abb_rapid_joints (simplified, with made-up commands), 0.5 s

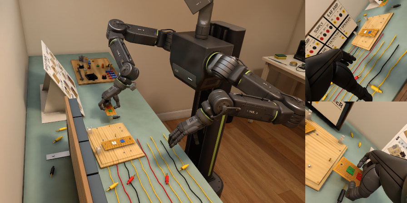R joints 103 24 -117 114 51 -71 111, 506 -36 62, 3 6 -100, 99 -13 2, 25, tips 14 15 90, 14 65 92, 5 38 53, -9 36 47, -18 35 42. L joints 129 109 -123 131 83 -63 1, 378 362 116, 0 0 -100, -91 42 0, 81, tips 13 10 103, 18 -89 104, 3 -90 105, -11 -90 102, -24 -88 86. Torso joints 644. Base. Camera 883 915 679, -47 -74 -48, -86 50 8
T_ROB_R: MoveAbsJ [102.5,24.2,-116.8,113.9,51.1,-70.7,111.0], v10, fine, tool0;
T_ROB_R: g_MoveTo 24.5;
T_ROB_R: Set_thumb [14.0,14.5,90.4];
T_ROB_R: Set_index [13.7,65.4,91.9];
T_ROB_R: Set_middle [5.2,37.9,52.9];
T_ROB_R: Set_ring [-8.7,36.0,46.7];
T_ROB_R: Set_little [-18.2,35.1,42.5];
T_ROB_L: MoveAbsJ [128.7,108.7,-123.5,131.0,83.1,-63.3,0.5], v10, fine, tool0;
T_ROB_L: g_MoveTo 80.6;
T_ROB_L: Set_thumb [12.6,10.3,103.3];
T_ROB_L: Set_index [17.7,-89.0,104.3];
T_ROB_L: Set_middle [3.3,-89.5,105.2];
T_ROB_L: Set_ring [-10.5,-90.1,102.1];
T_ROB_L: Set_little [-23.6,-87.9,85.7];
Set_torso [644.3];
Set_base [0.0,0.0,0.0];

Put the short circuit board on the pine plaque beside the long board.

T_ROB_R: MoveAbsJ [97.3,5.9,-114.0,93.2,53.8,-67.5,107.7], v300, fine, tool0;
T_ROB_R: g_MoveTo 9.6;
T_ROB_R: Set_thumb [14.1,20.9,88.8];
T_ROB_R: Set_index [14.2,59.7,89.8];
T_ROB_R: Set_middle [5.2,38.0,52.8];
T_ROB_R: Set_ring [-8.8,36.3,46.4];
T_ROB_R: Set_little [-17.9,35.0,42.5];
T_ROB_L: MoveAbsJ [128.6,108.7,-123.6,131.2,82.9,-63.2,0.7], v10, fine, tool0;
Set_torso [645.2];
Set_base [0.0,0.2,0.0];
